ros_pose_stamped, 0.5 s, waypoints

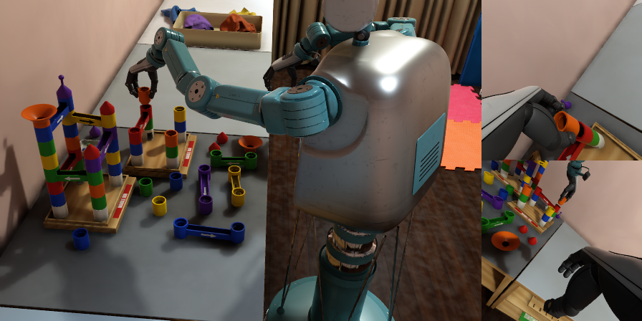R 460 -251 899, 0 0 -100, 87 50 0, 57, tips 15 11 124, 21 82 126, 4 83 126. L 726 130 929, -1 0 -100, -94 -34 1, 30, tips 15 -23 124, 22 -69 125, 4 -68 125. Base. Camera -381 1066 1663, 50 -66 -57, -78 -63 4
right_pose: {position: {x: 0.4599, y: -0.2508, z: 0.8986}, orientation: {x: 0.502, y: 0.865, z: 0.000, w: 0.000}}
right_gripper: {position: 0.0570}
right_thumb: {thumb_x: 0.0149, thumb_y: 0.0106, thumb_z: 0.1243}
right_index: {index_x: 0.0213, index_y: 0.0825, index_z: 0.1255}
right_middle: {middle_x: 0.0039, middle_y: 0.0827, middle_z: 0.1257}
left_pose: {position: {x: 0.7262, y: 0.1301, z: 0.9295}, orientation: {x: 0.818, y: -0.575, z: -0.004, w: 0.002}}
left_gripper: {position: 0.0305}
left_thumb: {thumb_x: 0.0150, thumb_y: -0.0231, thumb_z: 0.1243}
left_index: {index_x: 0.0217, index_y: -0.0688, index_z: 0.1253}
left_middle: {middle_x: 0.0041, middle_y: -0.0682, middle_z: 0.1253}
base: {forward: 0.0000, left: 0.0000, turn_left: 0.000}

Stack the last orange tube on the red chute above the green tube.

right_gripper: {position: 0.0572}
right_thumb: {thumb_x: 0.0149, thumb_y: 0.0099, thumb_z: 0.1243}
right_index: {index_x: 0.0213, index_y: 0.0821, index_z: 0.1256}
right_middle: {middle_x: 0.0042, middle_y: 0.0829, middle_z: 0.1257}
left_pose: {position: {x: 0.7252, y: 0.1303, z: 0.9237}, orientation: {x: 0.818, y: -0.575, z: 0.003, w: 0.005}}
left_gripper: {position: 0.0155}
left_thumb: {thumb_x: 0.0162, thumb_y: -0.0389, thumb_z: 0.1204}
left_index: {index_x: 0.0210, index_y: -0.0582, index_z: 0.1225}
left_middle: {middle_x: 0.0041, middle_y: -0.0622, middle_z: 0.1233}
base: {forward: 0.0000, left: -0.0001, turn_left: 0.000}
